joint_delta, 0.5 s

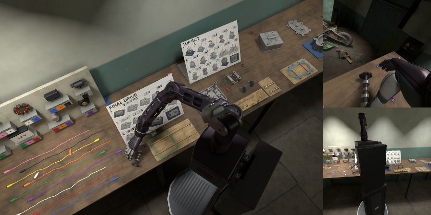R joints 76 11 -131 72 3 22 82, 432 95 82, -19 23 -96, 13 97 21, 81, tips 13 -19 99, 18 98 99, 3 98 101, -11 99 97, -24 96 79. Torso joints 796. Base. Camera 16 325 1407, 31 -36 -88, -81 -58 -5

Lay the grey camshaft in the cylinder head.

R461473562407348654402500t500500500i500500500m500500500r500500500l500500500 B500500500
